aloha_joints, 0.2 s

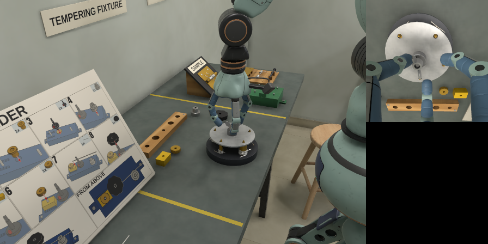R joints -18 7 135 -6 31 -38, 296 100 946, 0 -1 -100, 49 87 -1, 46, tips 0 -32 146, 27 15 147, -27 15 147. Torso joints 276. Base. Camera 78 790 1357, 40 -77 -49, -90 -44 -4
[-0.319, 0.114, 2.359, -0.096, 0.542, -0.659, 0.33, 0.000, -0.032, 0.146, 0.027, 0.015, 0.147, -0.027, 0.015, 0.147, 0.276, 0.000, 0.000, 0.000]

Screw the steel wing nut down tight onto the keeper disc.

[-0.369, 0.121, 2.351, -0.104, 0.547, -0.601, 0.33, 0.000, -0.031, 0.146, 0.028, 0.016, 0.147, -0.027, 0.016, 0.147, 0.276, 0.000, 0.000, 0.000]
